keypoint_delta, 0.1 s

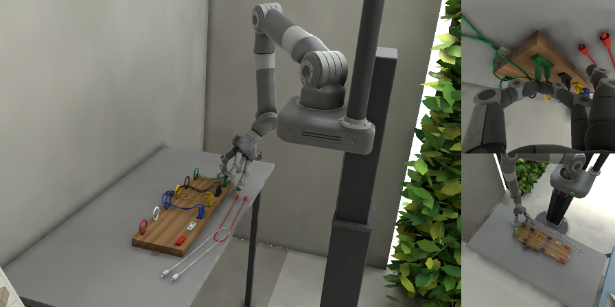R 18 776 1752, -58 76 -30, 45 0 -89, 0, tips 0 -11 158, 30 94 176, 0 7 161, -30 94 176. Base. Camera 851, 2 37 93, 100 -6 0

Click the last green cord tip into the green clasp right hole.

R496503498498500504502500496t500524481i500499501m500463466r500500500 B500500500
